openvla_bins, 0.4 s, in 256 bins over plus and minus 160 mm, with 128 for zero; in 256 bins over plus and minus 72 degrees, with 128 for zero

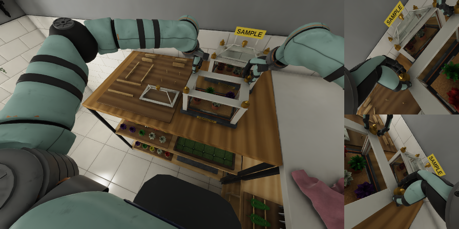R 311 -146 487, 7 56 82, -12 -81 57, 24, tips 13 23 104, 18 61 105, 3 58 105. L 109 -209 543, 6 56 83, -52 73 -45, 25, tips 14 -21 105, 20 -58 105, 5 -59 106. Base. Head 20 47. Camera 493, -6 -55 -83

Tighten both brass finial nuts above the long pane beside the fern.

129 127 129 123 82 59 78 127 127 128 128 134 127 129 126 128 129 128 129 123 82 58 49 127 126 128 128 132 128 128 132 128 128 128 128 128 128
